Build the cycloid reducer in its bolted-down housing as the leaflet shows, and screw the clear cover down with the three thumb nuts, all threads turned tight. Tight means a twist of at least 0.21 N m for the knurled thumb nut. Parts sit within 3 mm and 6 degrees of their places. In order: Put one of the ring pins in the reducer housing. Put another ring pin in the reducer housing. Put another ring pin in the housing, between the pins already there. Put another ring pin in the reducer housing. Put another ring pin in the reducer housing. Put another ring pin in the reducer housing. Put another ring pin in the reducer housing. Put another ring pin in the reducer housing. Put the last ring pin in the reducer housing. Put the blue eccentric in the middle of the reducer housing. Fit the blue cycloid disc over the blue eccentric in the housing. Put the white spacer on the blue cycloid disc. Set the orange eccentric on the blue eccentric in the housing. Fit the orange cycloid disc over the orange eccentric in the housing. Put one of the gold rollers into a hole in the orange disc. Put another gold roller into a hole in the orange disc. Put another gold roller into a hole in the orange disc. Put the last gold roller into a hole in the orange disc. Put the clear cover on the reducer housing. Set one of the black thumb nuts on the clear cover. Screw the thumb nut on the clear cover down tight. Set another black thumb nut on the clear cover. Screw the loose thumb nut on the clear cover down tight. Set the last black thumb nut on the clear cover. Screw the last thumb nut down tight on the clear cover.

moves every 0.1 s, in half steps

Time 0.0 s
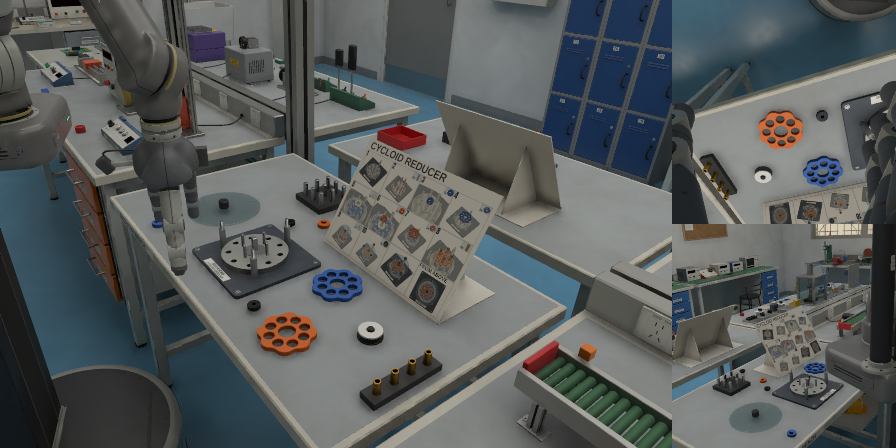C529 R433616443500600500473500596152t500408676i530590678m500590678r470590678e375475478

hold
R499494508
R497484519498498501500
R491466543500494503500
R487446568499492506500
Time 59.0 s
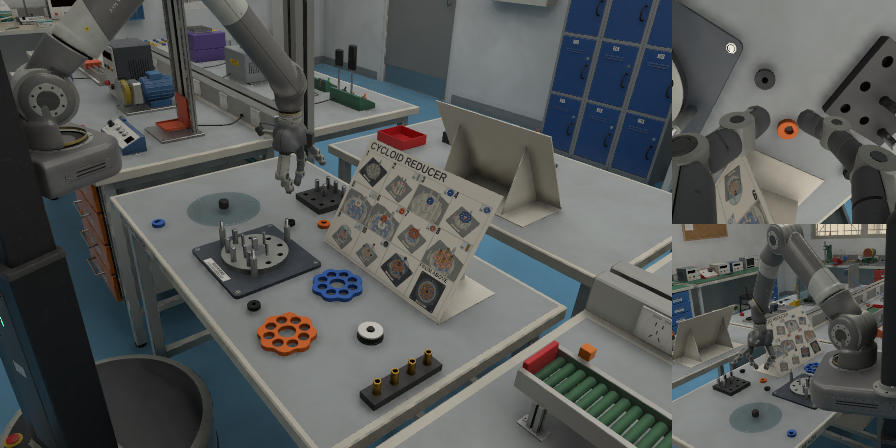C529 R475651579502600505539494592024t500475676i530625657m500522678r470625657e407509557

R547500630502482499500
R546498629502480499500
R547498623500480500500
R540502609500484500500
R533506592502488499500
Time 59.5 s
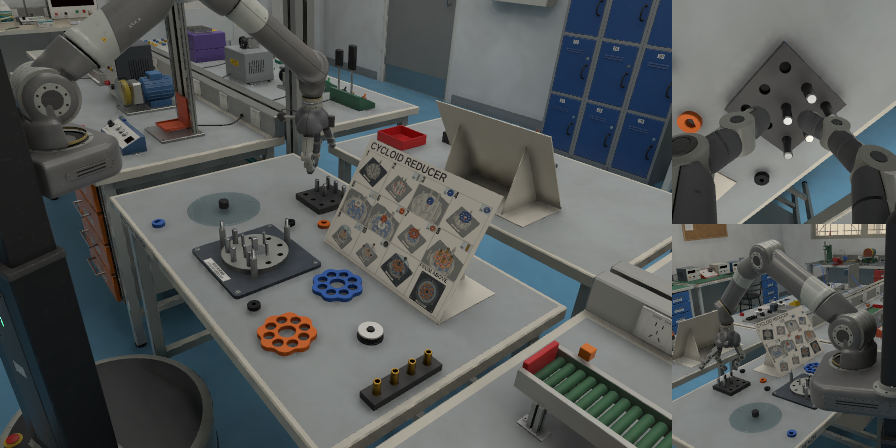C529 R487652612500600505523496597024t500475676i530625657m500522678r470625657e413525572

R522518560500492497500
R513530532500494497500
R506534513
R502526503
R500514500
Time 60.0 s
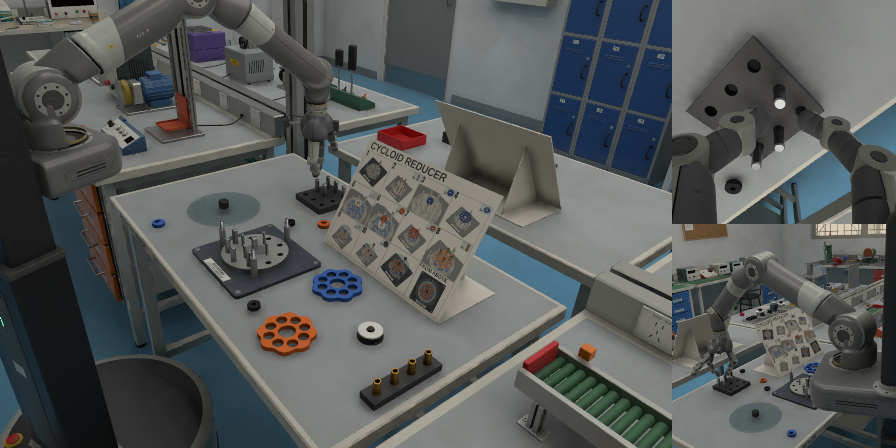C529 R489658619501600505519495598024t500475676i530625657m500522678r470625657e416534577

R499504498
hold
hold
R500504500
R500510500
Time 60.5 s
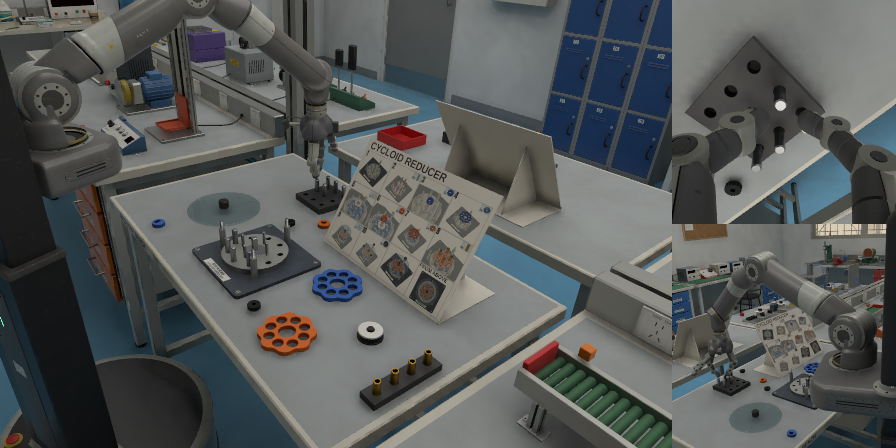C529 R489659619501600505519495598024t500475676i530625657m500522678r470625657e416535577

R499520498
R499526498
R500528500
R500528500
R500522500e502512506
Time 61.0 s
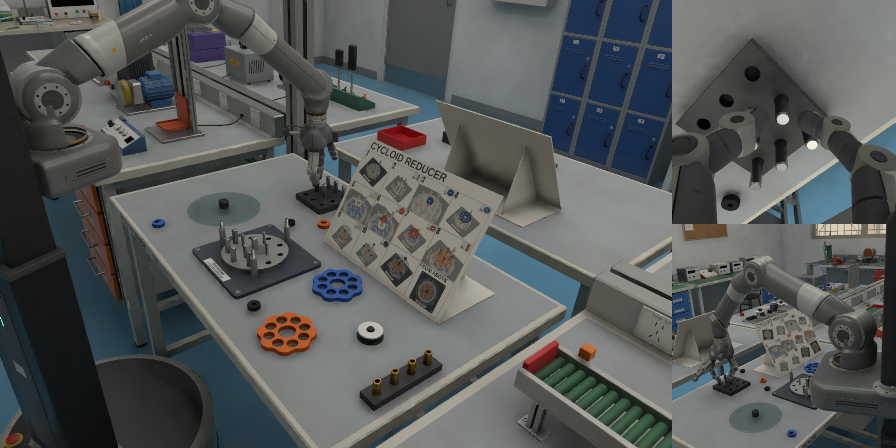C529 R489666619501600505519495598024t500475676i530625657m500522678r470625657e418538577

R498512501e499506506
R498504501e500502503
hold
hold
Rt500504500m500495500
Rt500505500m500494500
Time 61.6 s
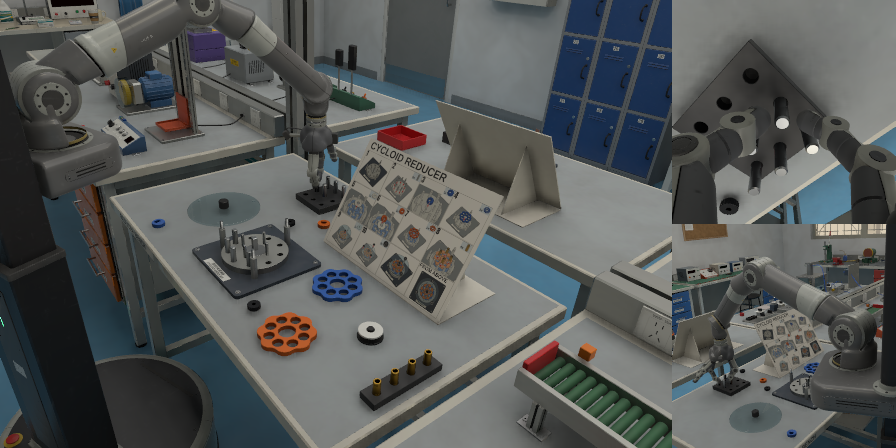C529 R489667619501600505519495598020t500477676i530625657m500520679r470625657e418539578

Rm500494500
Rt500505500m500494499
Rt500505500m500494499
Rt500502500m500498500
Rt500503498i500498502m500493497r500498502
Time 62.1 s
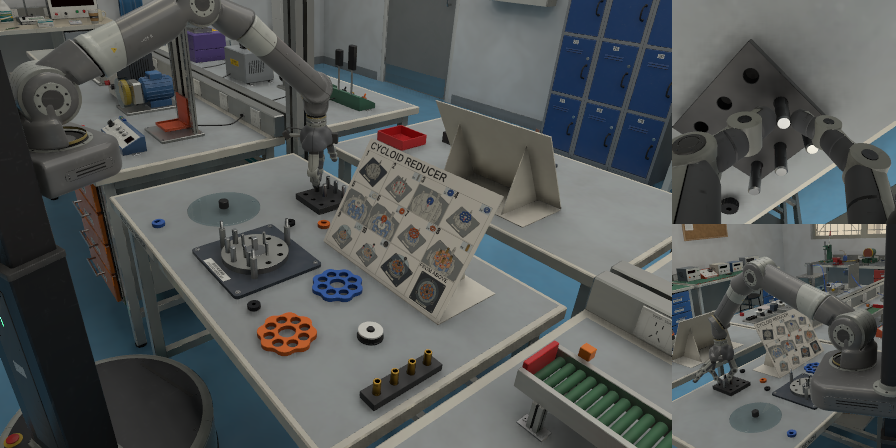C529 R489667619501600505519495598011t500481676i530625657m500516679r470625657e418539578

Rt500507497i500493506m500487494r500494505
Rt500511495i500493506m500482491r500493506
Ri500492506m500483493r500493506
Ri500492506r500492506
Ri500492506r500492506
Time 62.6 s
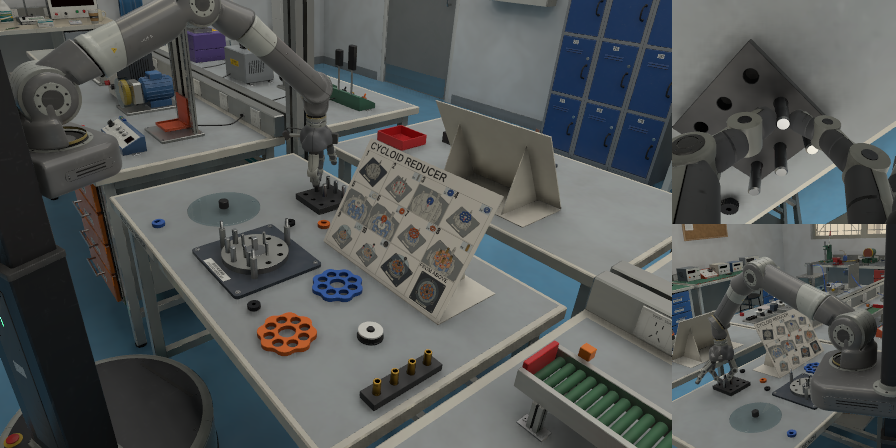C529 R489667619501600505519495598009t500482675i530614665m500514677r470615665e418539578

Ri500492505r500492506
R500498500i500492505r500492505
R500490500i500492505
R500476500i500492505r500497502
R499452498i500492505r500495503
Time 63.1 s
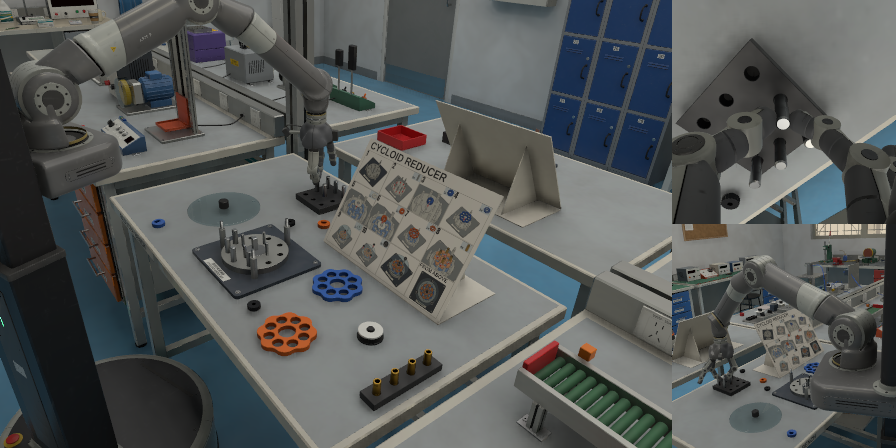C529 R489664619501600505519495598009t500482675i530602673m500514677r470606671e417538578

R499432498
R499420496i500497501r500498501
R496420488501498502500i500499500r500499500
R491434467501494502500
R485454440498490501500i500498501r500498501
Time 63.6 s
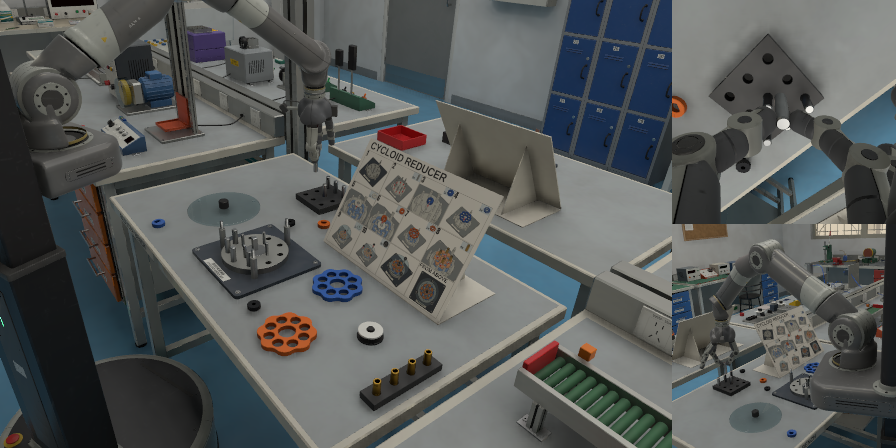C529 R488645613501600506516494599009t500482675i530598675m500514677r470602673e412525572

R477476411498486501500i500497501r500496502
R471490389500482500500
R466498375500480500500
R465498370500478503500e487454436
R465500370500478503500r500498501
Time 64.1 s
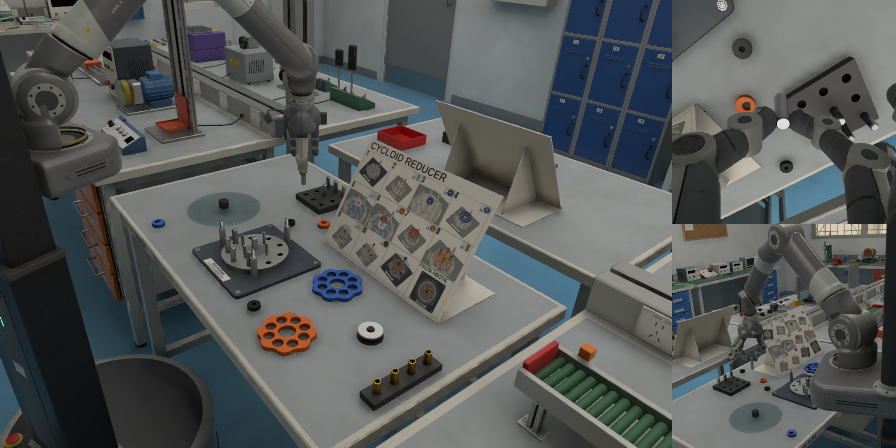C529 R479642581500600506498494600008t500482675i530595676m500514677r470598675e408510556

R465500370498478501500
R464500369498478501500
R467498372498480501500
R468500378498480501500
R470500387498482501500
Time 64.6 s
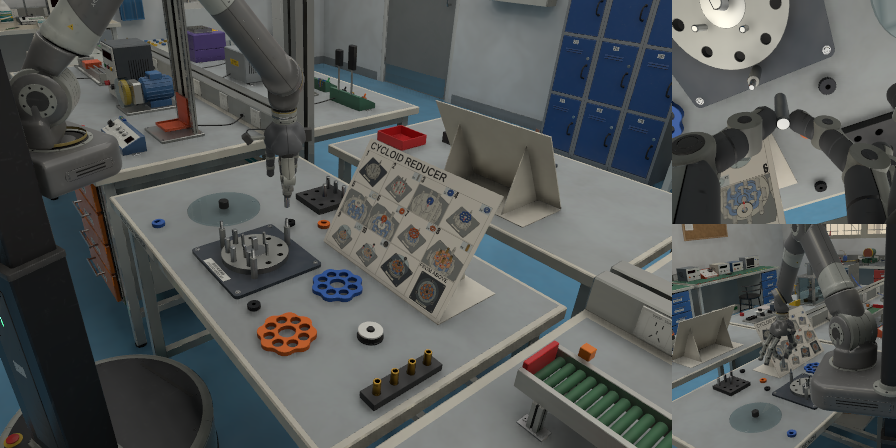C529 R470643546499600506477494597008t500482675i530595676m500514677r470597676e405501537

R477504411498486501500
R484510438498490501500
R491528467
R498546487
R498560497500500500500
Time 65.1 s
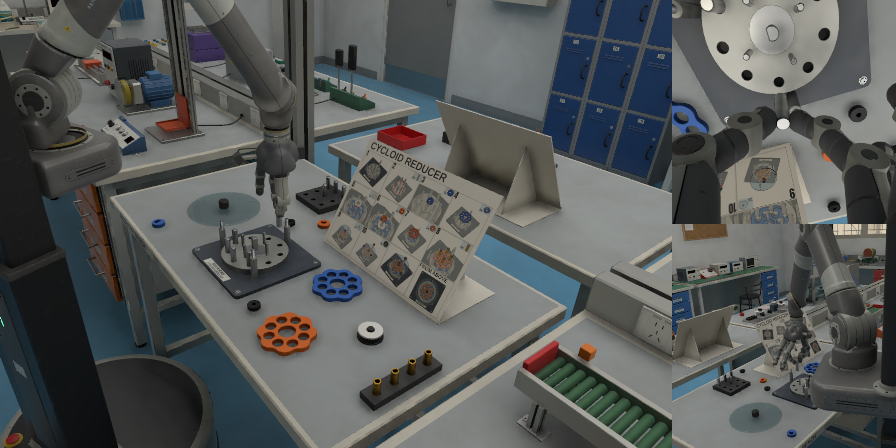C529 R467650534498600505471495596008t500482675i530595676m500514677r470597676e407502529

R500564500
R500550500
R500530500
R500512500
hold
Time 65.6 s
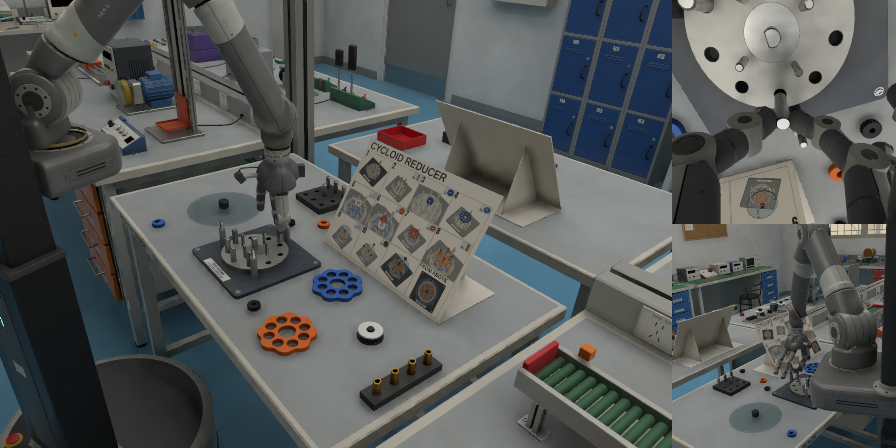C529 R467660534498600505471494596008t500482675i530595676m500514677r470597676e414508529

hold
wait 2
R498502501
R497504500
R497506500503500500500
R500508500
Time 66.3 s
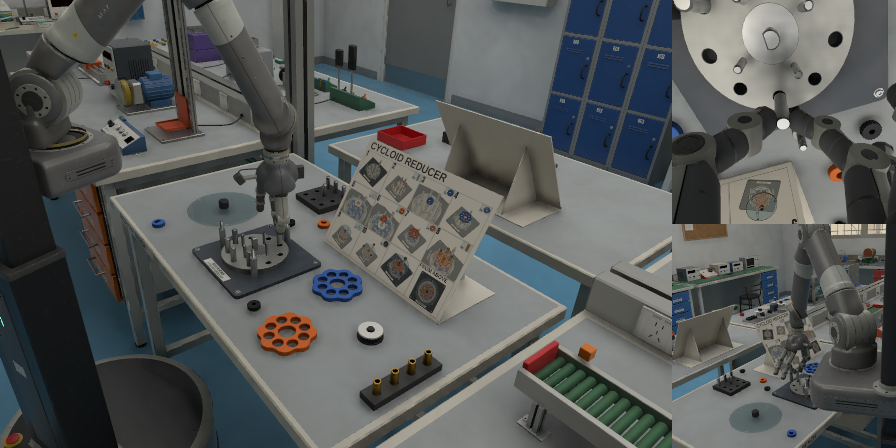C529 R467661534498600507472493596008t500482675i530595676m500514677r470597676e415509528

R500508500
R500508500
R500508500
R499510498
R500510500
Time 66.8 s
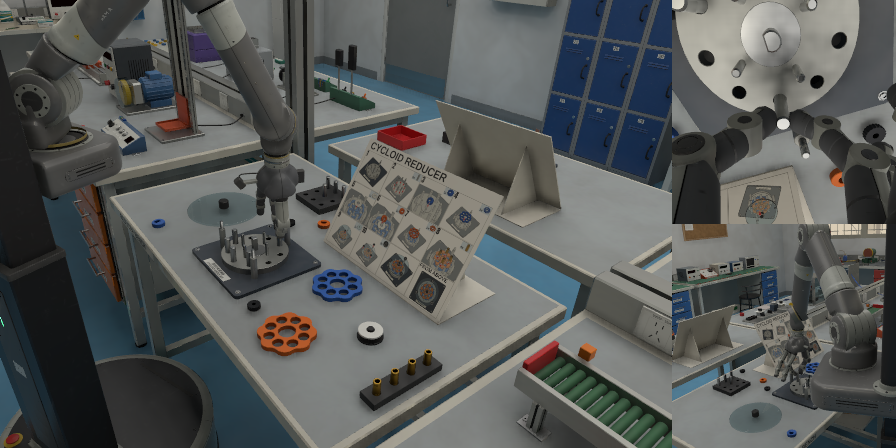C529 R467664534498600507471493596008t500482675i530595676m500514677r470597676e416510528

R500508500
R500508500
R500508500
R500506500t500505498m500492497
Rt500501500m500499500
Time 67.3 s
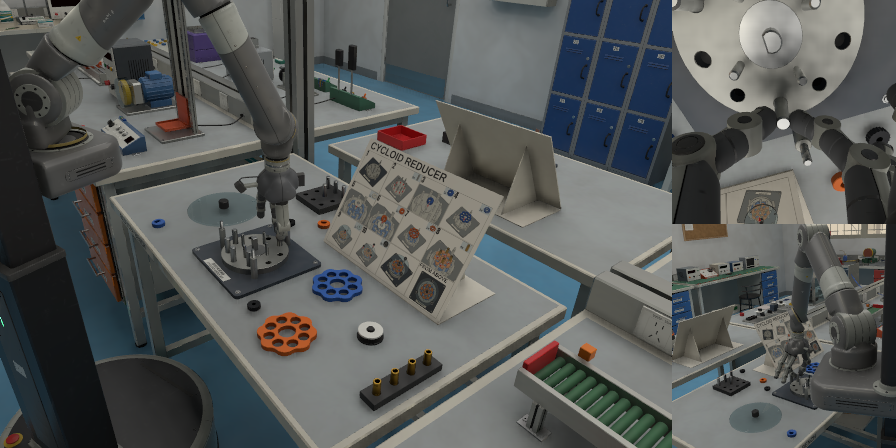C529 R467666534498600507471493596009t500482675i530595676m500514678r470597676e418512528

Rt500498500m500501500
Rt500497500m500502500
R500500500t500496500m500503500
hold
Ri500505497m500504500r500505497
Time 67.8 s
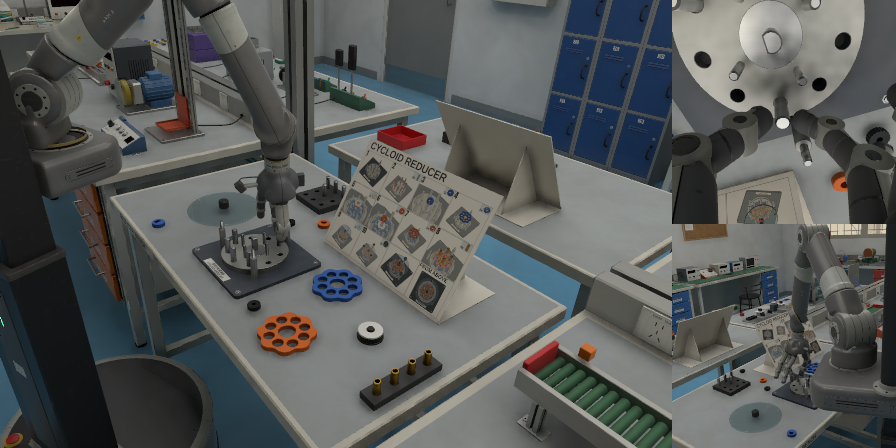C529 R467666534498600507471493596017t500478676i530595676m500518678r470597676e418512527

Ri500516491r500516491
Ri500520488r500517490
Ri500519488r500516489
Ri500512492m500501500r500512491
Ri500509494r500510491
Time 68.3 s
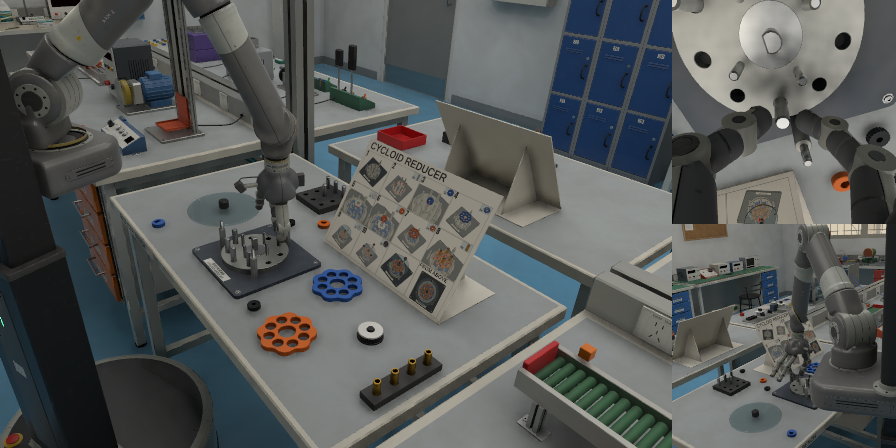C529 R467666534498600507471493596020t500477676i530619662m500521678r470620662e418512527

Ri500507495r500507494
hold
Ri500502498r500505496
R500494500
R500486500i500502498
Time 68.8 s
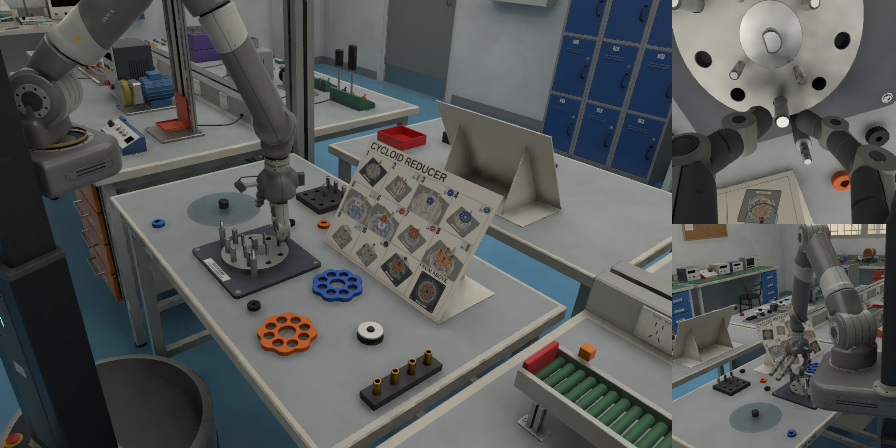C529 R467665534498600507471493596021t500477676i530622659m500521678r470624657e417511527

R498468501i500503497r500501499e480480509
R498448501
R501442504t500498500m500502500
R503452508
R510468525i500504496m500501500
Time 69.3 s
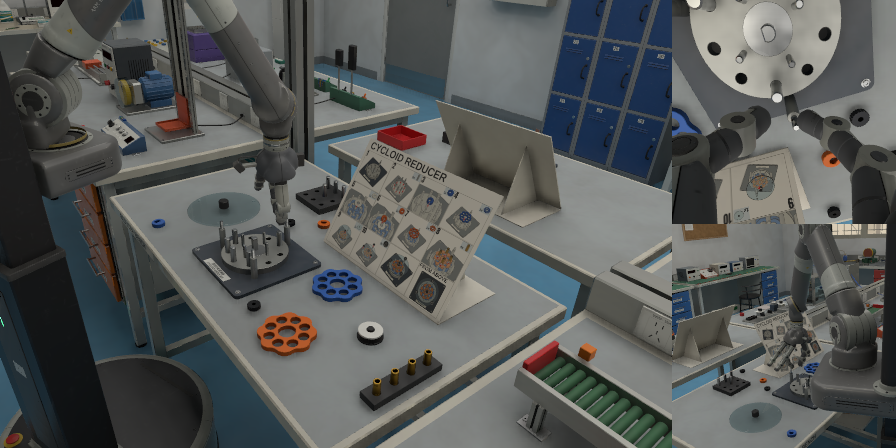C529 R467652536499600507471493596023t500476676i530622659m500522678r470625657e410504529

R519486548
R530496577498500501500
R538500600
R543500617
R546500624500502500500
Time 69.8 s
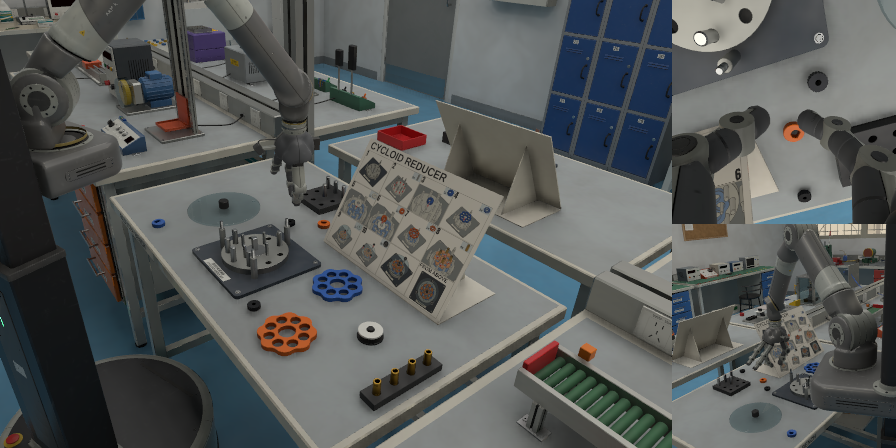C529 R477651561498600506472494596024t500475676i530622659m500522678r470625657e412508541

R547500623
R547500623
R546500624499500498500e515548570
R546500624e514554573
R543500617
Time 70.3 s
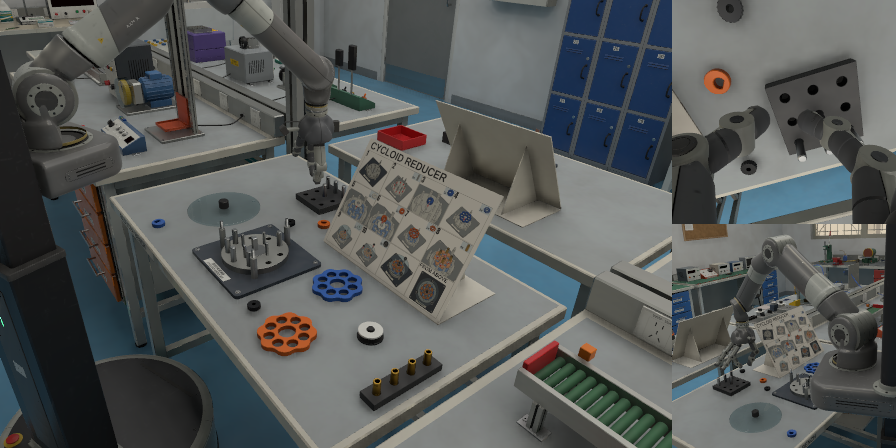C529 R489651595498600505473495596024t500475676i530622659m500522678r470625657e417521560

R537502598502502499500
R529512573
R519526548
R510532525
R504528509
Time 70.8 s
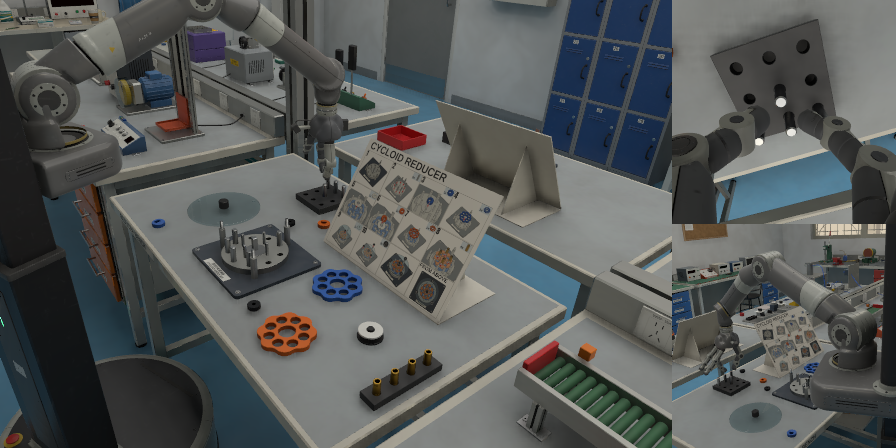C529 R495657610498600505474495596024t500475676i530622659m500522678r470625657e421535569

R500518500
hold
hold
R500500500
hold
R500502500
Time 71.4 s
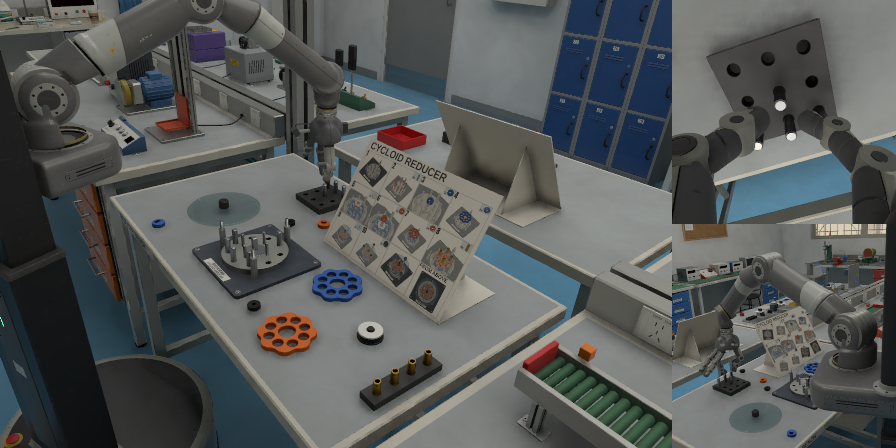C529 R495659610498600505473494596024t500475676i530622659m500522678r470625657e422536569

R500506500499500498500
R500514500
R499524498
R500530500
R500530500
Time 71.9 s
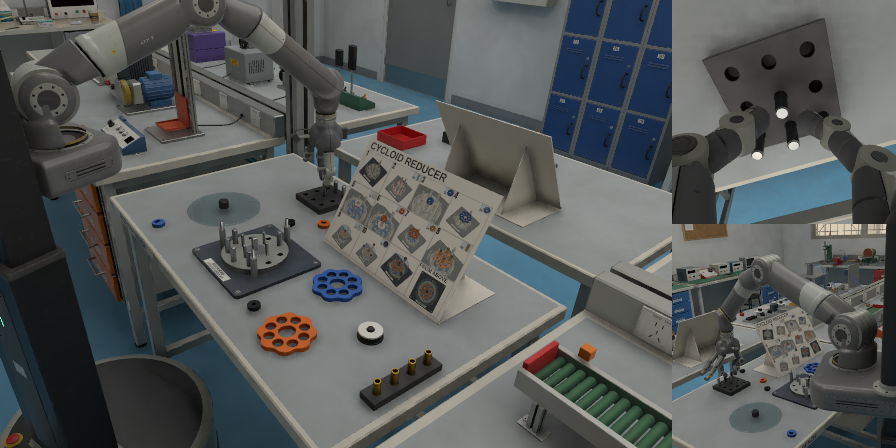C529 R495663610499600505474495596024t500475676i530622659m500522678r470625657e423538570

R500524500
R499518498
hold
R500502500
hold
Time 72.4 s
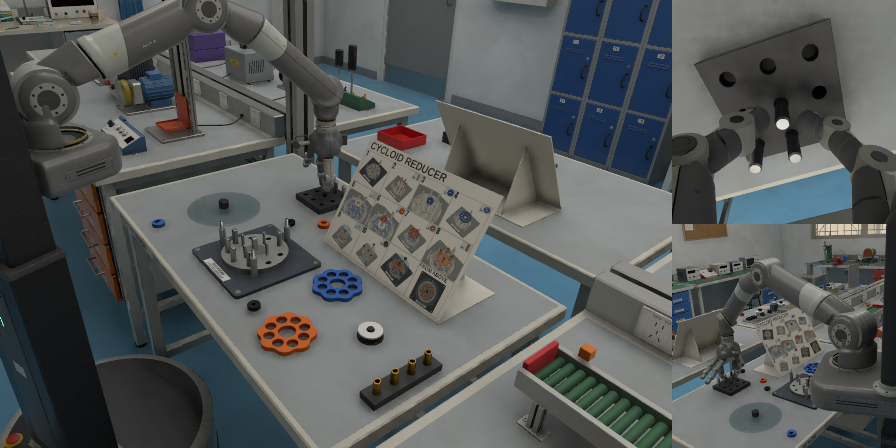C529 R495668610499600505473495596024t500475676i530622659m500522678r470625657e424541570

Rt500505500i500503498m500495500
hold
Rm500495500
Rt500505500m500495500
Rt500504500m500495500
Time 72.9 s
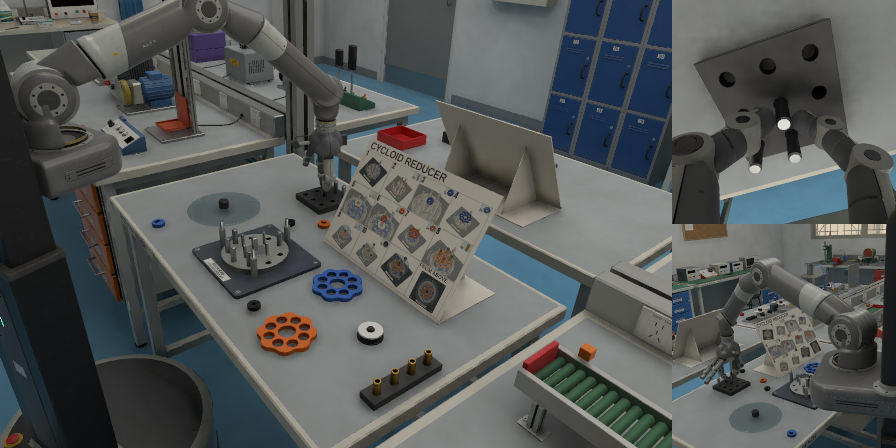C529 R495668610499600505473495596012t500481676i530624657m500516678r470625657e424541570

Rt500504500m500495500
Rt500502499i500500501m500496498
Rt500506497i500495505m500489495r500496503
Rt500510495i500493506m500483492r500493506
Rt500511495i500491508r500493506
Rt500511496i500491507m500483493r500492506
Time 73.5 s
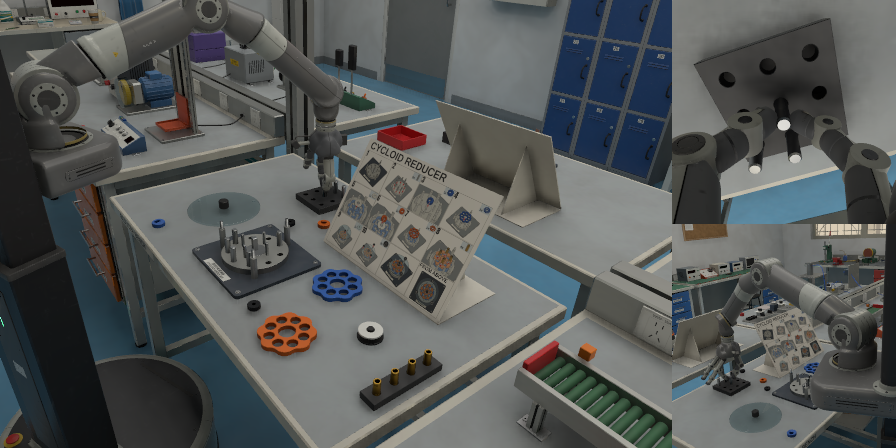C529 R495668610499600505473495596009t500483675i530617664m500514678r470619662e424541570

Ri500493505r500492506
Ri500494504r500492506
Ri500495503r500492505
Ri500495503r500492505
R500494500i500494503r500493504
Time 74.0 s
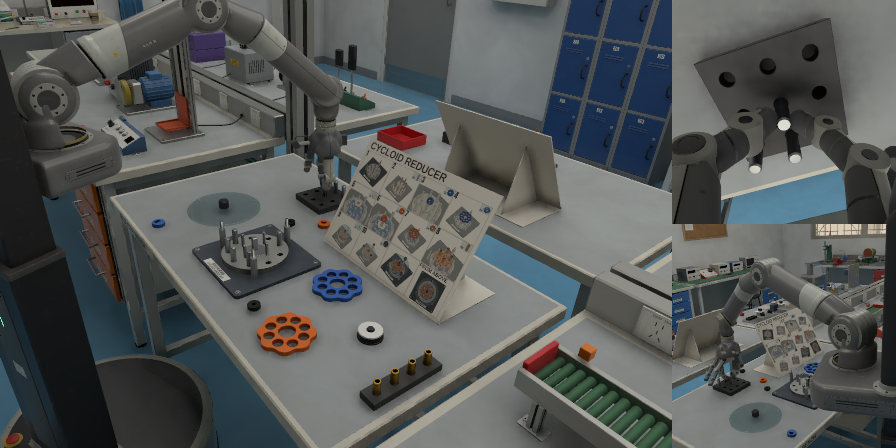C529 R495668610499600505473495596008t500483675i530607670m500514678r470607670e424541570

R500486500i500494503r500492504
R500468500i500494503
R500448500i500494503r500494503
R499432498i500494503r500495502
R499420496
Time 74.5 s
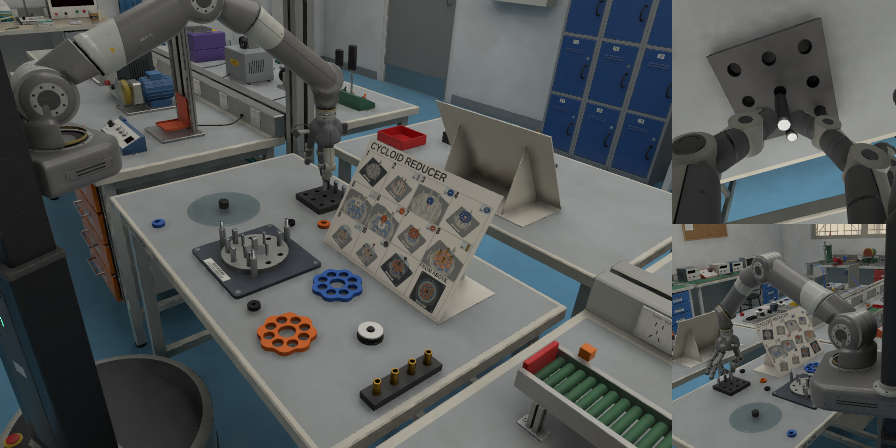C529 R495657610499600505473495596008t500483675i530598675m500514678r470597675e421534569

R494424485498506501500
R489440466498512501500i500498501
R481460442500518500500
R474478414501526502500
R467492394500532503500e474448462
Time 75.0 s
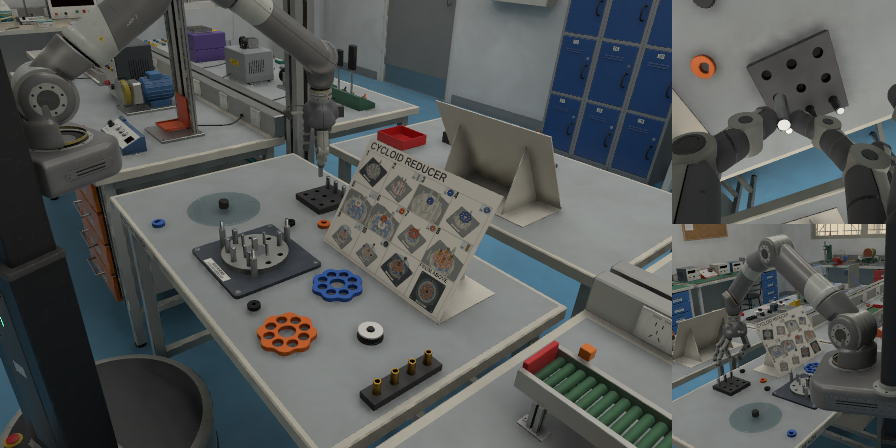C529 R491643597500600505487495599008t500483675i530595676m500514678r470595676e415519562

R465498383498536501500e472452463
R462500380498538501500e474454460
R461498378500538500500e476458456
R461498378500538500500e477462457
R461500378500538503500
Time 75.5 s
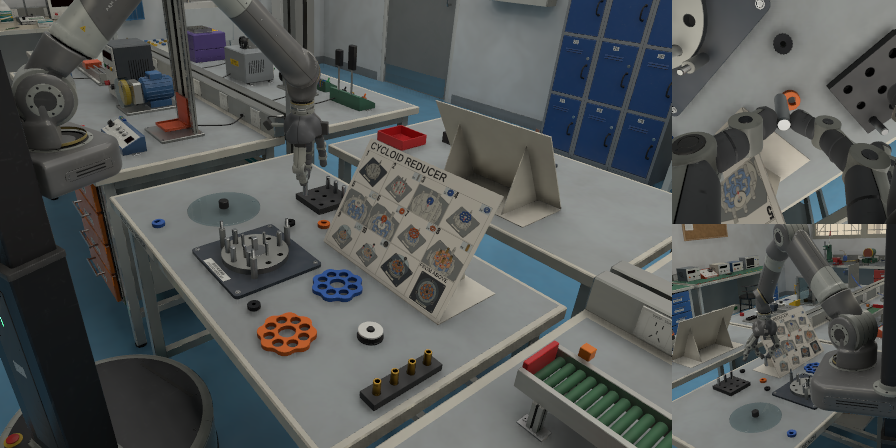C529 R481643564502600505523494597008t500483675i530595676m500514678r470595676e407507550

R462500380500536503500
R463500377498536501500
R463498384498536501500
R467498396498532501500
R474504418498526501500
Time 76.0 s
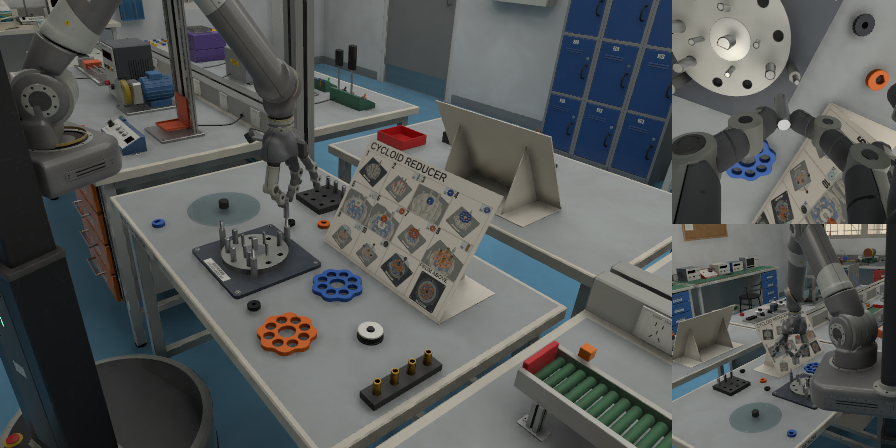C529 R471642532503600504554495584008t500483675i530595676m500514678r470595676e403500538

R482510439498520501500
R488522465500512500500
R494540485
R499556496
R500562500
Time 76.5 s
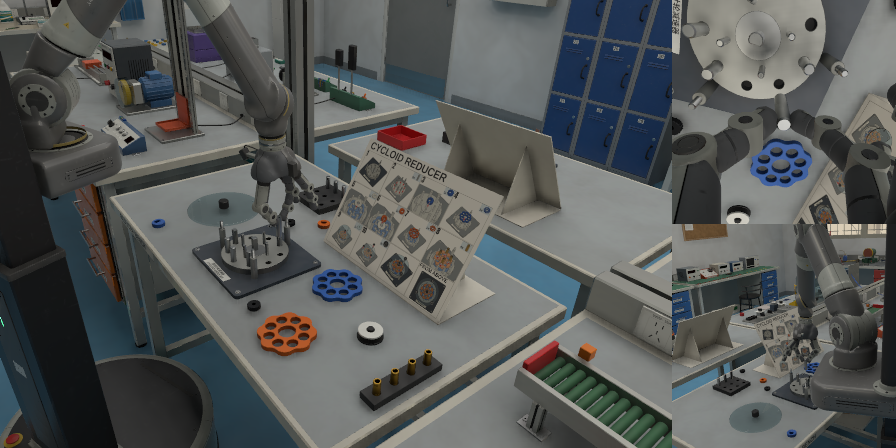C529 R468651523503600504562495578008t500483675i530595676m500514678r470595676e408503534

R501554502
R500536500
R500518500
R498506501500500500500
hold
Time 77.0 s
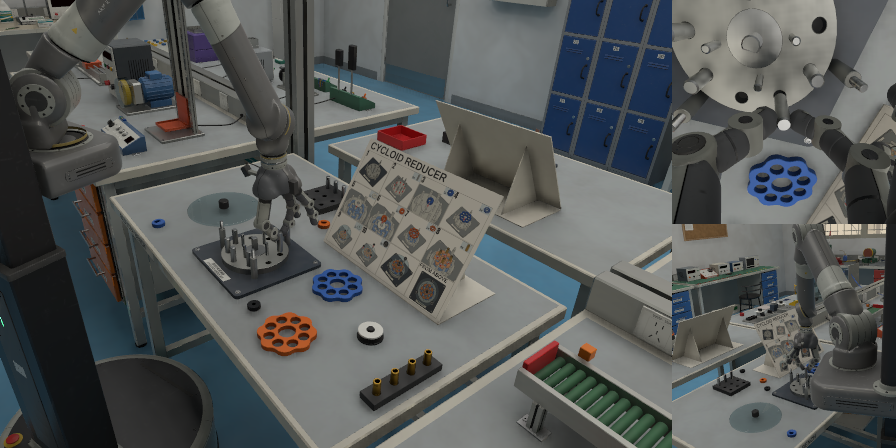C529 R468660523503600504562495578008t500483675i530595676m500514678r470595676e414508534

hold
hold
R500500500502500496500
R497504500503500493500
R496506498502500496500
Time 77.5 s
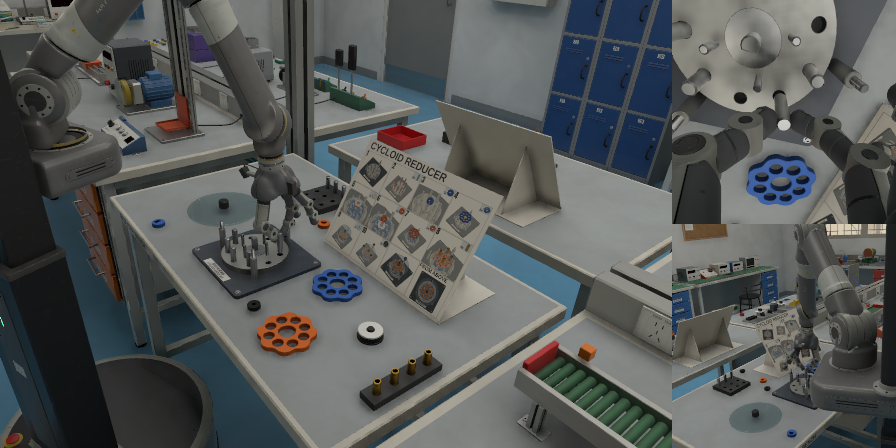C529 R468661523506600505562493578008t500483675i530595676m500514678r470595676e413508532

R499508498
R500510500
R500508500
R500508500
R500508500
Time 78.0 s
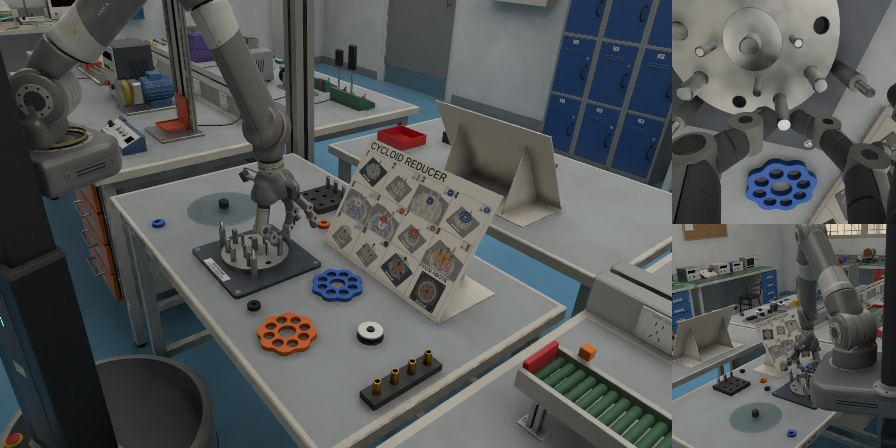C529 R468663523506600505562492578008t500483675i530595676m500514678r470595676e415509531

R500510500
R500510500
R498508501
R498508501t500508497m500487495
Rt500503499m500496498
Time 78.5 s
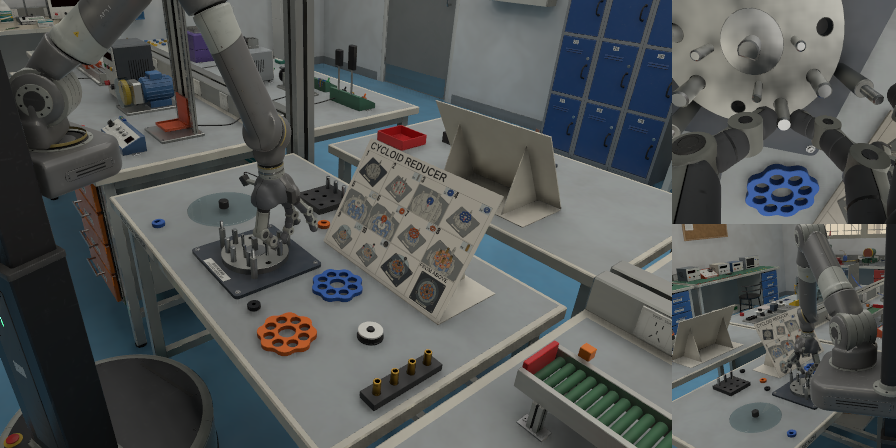C529 R468666523506600505562492578009t500483675i530595676m500515678r470595676e417511531

Rt500499500m500501500
R500500500t500498500m500502500
Rt500496500m500502500
Rt500496500m500503500
hold
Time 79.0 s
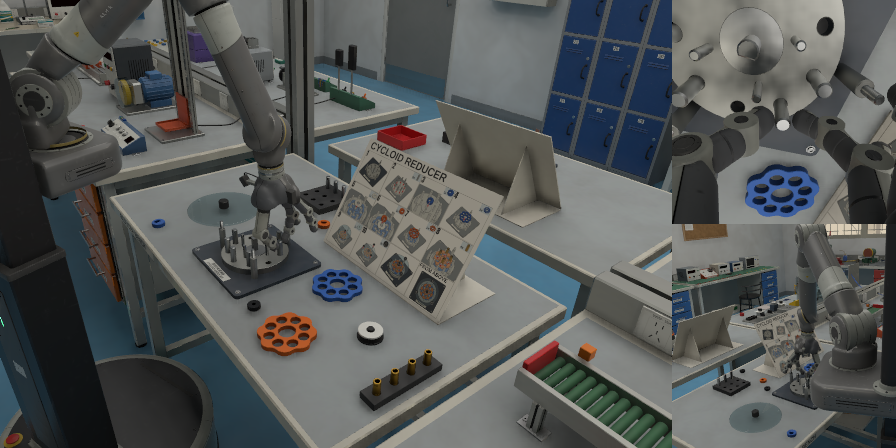C529 R468666523506600505562492578017t500479675i530595676m500518678r470595676e417511530

Rt500499500i500507497m500503500r500507497
Rt500499500i500517491r500518490
Ri500521487r500520488
Ri500517488r500518488
Ri500512490r500513491
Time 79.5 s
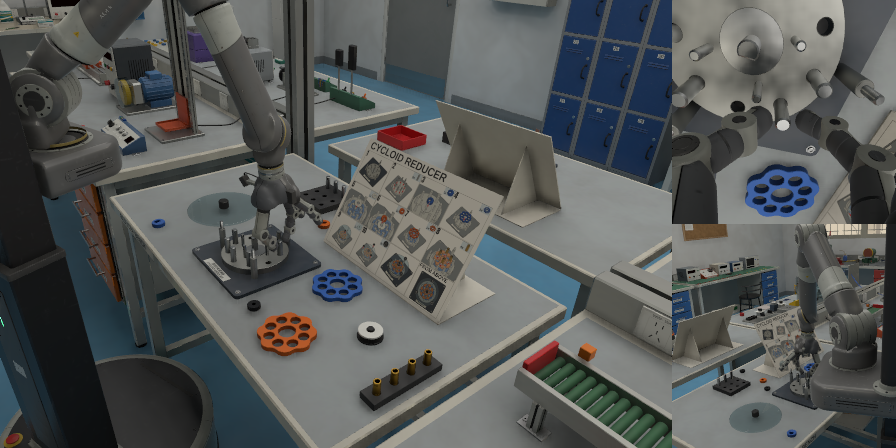C529 R468666523506600505562492578020t500477675i530617664m500521678r470617663e417511530

Ri500509493r500509493
R500498500i500506495
R500488500r500503498
R500476500i500501499
R500456500e473476514
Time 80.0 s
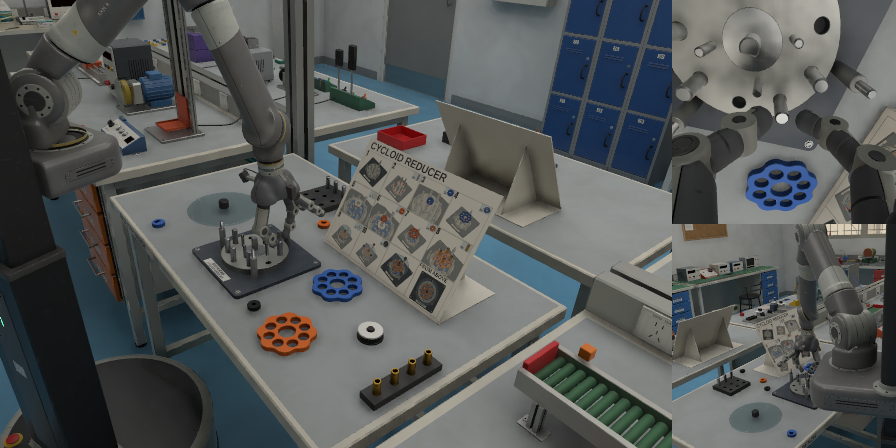C529 R468662523506600505562492578020t500477675i530624658m500521678r470624657e415509531

R498442501t500498500m500502500
R499446508500502500500r500501499
R497460517500504500500
R495478542498510501500
R492492569500518503500
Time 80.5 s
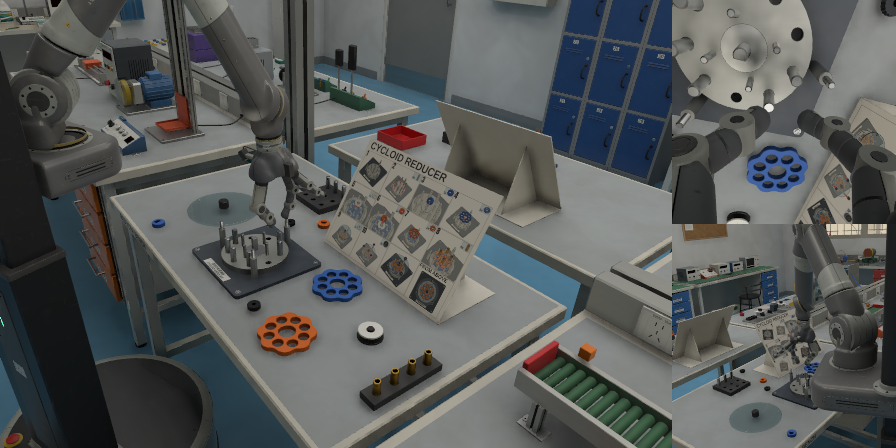C529 R467651530506600505566492574024t500476676i530624657m500522678r470623658e406502536

R498500602500526503500r500502498
R511500620498530501500
R531500627498532501500
R548500625500532500500
R565500618500534500500
